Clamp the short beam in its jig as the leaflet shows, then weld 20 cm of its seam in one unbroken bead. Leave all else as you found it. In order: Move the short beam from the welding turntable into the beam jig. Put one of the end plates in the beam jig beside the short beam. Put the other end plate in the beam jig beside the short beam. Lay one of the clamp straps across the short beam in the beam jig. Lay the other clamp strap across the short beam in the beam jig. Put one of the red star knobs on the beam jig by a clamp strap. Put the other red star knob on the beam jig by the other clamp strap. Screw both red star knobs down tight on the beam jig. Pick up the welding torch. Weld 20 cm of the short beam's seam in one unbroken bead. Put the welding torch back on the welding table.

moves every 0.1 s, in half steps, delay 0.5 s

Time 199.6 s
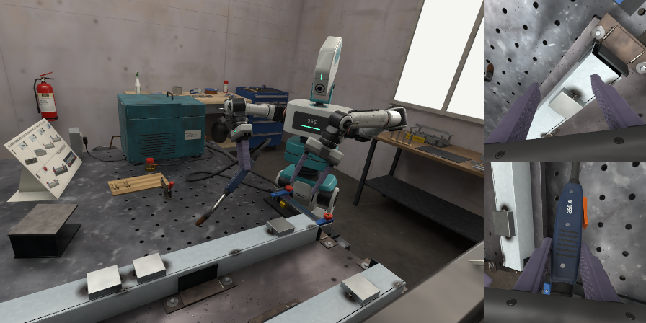C522 R514613500520586453470551581039e494572605 L563611470464592487593535487076e653550515

L488496491512468509500
L492498495508480505500
R501496502502502499500 L499498498504490502500
hold
hold
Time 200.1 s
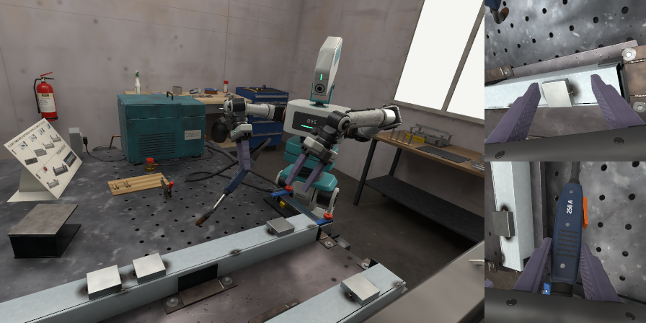C522 R514613500520586453470551581039e494572605 L556609466458590485578544545076e648550516

hold
hold
hold
hold
hold
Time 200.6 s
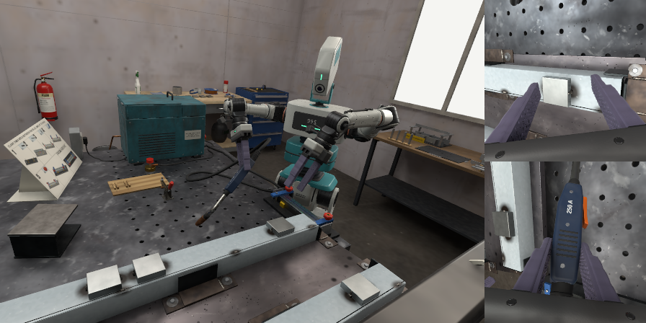C522 R514613500520586453470551581039e494572605 L555609464457589484569543558076e647550516

B497500500
B491500499
B481500497
L503496505 B471500496
B462500495
B454500494
B447501493
B441501493
B437500492
